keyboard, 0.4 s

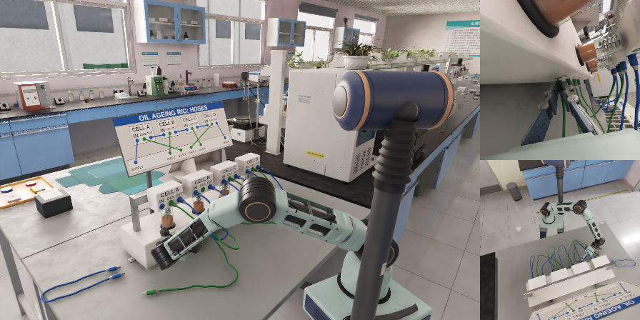R -134 676 1007, 29 33 90, 21 -94 27, 12. Base. Camera 727, 1 34 94, 100 -2 0

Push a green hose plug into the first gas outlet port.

> a13 r3 w15 q2 j1 x12
